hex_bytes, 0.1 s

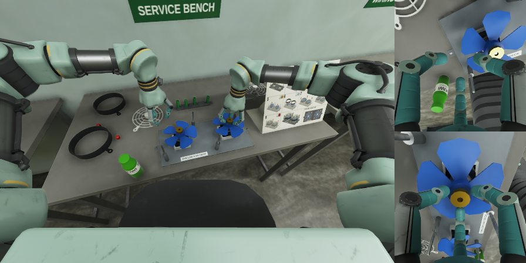R 158 467 439, 0 100 1, -27 1 -96, 40, tips 0 -28 147, 24 14 147, -25 14 147. L -163 408 396, 0 100 0, 93 0 36, 48, tips 0 32 146, 28 -16 146, -28 -16 147. Base. Head 0 52. Camera 583, 0 79 62, 100 0 0

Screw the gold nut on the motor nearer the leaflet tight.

800800800800801588B81800800800800800800800800800800800800800800800A8C800800800800800800800800800800800800800800
